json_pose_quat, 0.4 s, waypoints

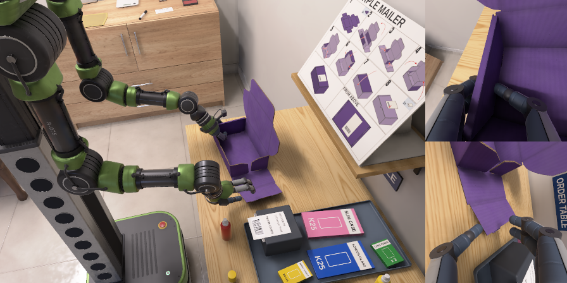R 505 -224 63, 75 24 -62, 65 -8 76, 45, tips 0 -32 146, 12 31 146, -12 30 147. L 521 135 24, 54 32 -78, 17 -95 -27, 2, tips 0 4 139, 12 -16 147, -12 -14 146. Base. Camera 329 -877 945, 10 72 -68, 98 -20 -8
{"right": {"position": [0.505, -0.224, 0.063], "rotation": [0.206, 0.627, 0.645, 0.385], "gripper": 0.045, "thumb": [0.000, -0.032, 0.146], "index": [0.012, 0.031, 0.146], "middle": [-0.012, 0.030, 0.147]}, "left": {"position": [0.521, 0.135, 0.024], "rotation": [0.155, -0.942, -0.041, -0.294], "gripper": 0.002, "thumb": [0.000, 0.004, 0.139], "index": [0.012, -0.016, 0.147], "middle": [-0.012, -0.014, 0.146]}, "base": [0.000, 0.000, 0.000]}

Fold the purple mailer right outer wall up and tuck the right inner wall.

{"right": {"position": [0.504, -0.238, 0.049], "rotation": [0.260, 0.608, 0.628, 0.410], "gripper": 0.046, "thumb": [0.000, -0.032, 0.145], "middle": [-0.012, 0.031, 0.146]}, "left": {"position": [0.519, 0.138, 0.013], "rotation": [0.155, -0.944, -0.039, -0.289], "gripper": 0.000, "thumb": [0.000, -0.010, 0.132], "index": [0.012, 0.007, 0.136], "middle": [-0.012, 0.007, 0.137]}}
